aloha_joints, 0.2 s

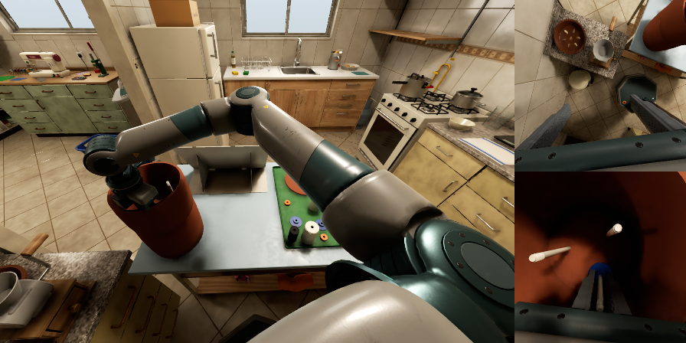R joints 94 5 -98 94 -87 82 144, 549 88 198, 0 0 -100, -83 -56 0, 23. L joints 13 122 9 115 128 -96 25, 366 484 500, 0 0 -100, 0 -100 0, 128. Torso joints 819. Base. Head -31 43. Camera 126 -39 689, 63 -38 -68, -51 -86 0
[0.227, 2.129, 0.153, 2.000, 2.234, -1.671, 0.444, 1.00, 1.645, 0.092, -1.708, 1.635, -1.510, 1.435, 2.509, 0.18, 0.819, 0.000, 0.000, 0.000, -0.538, 0.752]

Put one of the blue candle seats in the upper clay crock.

[0.226, 2.129, 0.153, 1.999, 2.234, -1.671, 0.444, 1.00, 1.645, 0.091, -1.708, 1.632, -1.509, 1.436, 2.508, 0.00, 0.819, 0.000, 0.000, 0.000, -0.537, 0.752]
